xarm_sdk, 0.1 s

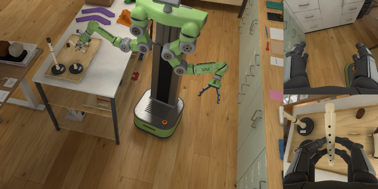R 224 -712 117, 38 -48 -79, -91 -33 -24, 14, tips 18 -15 144, 18 16 144, -18 15 144, -18 -14 145. L 204 462 80, 77 -1 -64, -4 -100 -3, 126, tips 18 74 147, 18 -74 147, -18 -74 147, -18 74 147. Base. Camera 1514 566 1607, -56 -29 -78, -46 89 1
right.set_servo_cartesian([223.5, -712.4, 116.6, -162.8, -34.4, -80.1])
right.set_gripper_position(96)
right.move_thumb(18.5, -14.6, 144.4)
right.move_index(18.4, 15.5, 144.3)
right.move_middle(-18.4, 15.0, 143.8)
right.move_ring(-18.4, -14.5, 144.8)
left.set_servo_cartesian([204.0, 462.5, 80.3, -176.9, -50.0, -4.8])
left.set_gripper_position(850)
left.move_thumb(18.4, 74.0, 146.6)
left.move_index(18.4, -74.1, 146.5)
left.move_middle(-18.4, -74.1, 146.5)
left.move_ring(-18.4, 74.1, 146.5)
base.move(0.0, 0.0, 0.0)

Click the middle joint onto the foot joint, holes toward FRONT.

right.set_servo_cartesian([267.0, -693.0, 140.3, -163.7, -47.8, -81.5])
right.set_gripper_position(2)
right.move_thumb(18.4, 25.5, 114.6)
right.move_index(18.4, -36.7, 98.4)
right.move_middle(-18.4, -37.0, 99.0)
right.move_ring(-18.4, 38.0, 96.6)
left.set_servo_cartesian([204.0, 462.4, 80.2, -177.2, -50.0, -4.7])
base.move(-0.1, 0.0, 0.0)
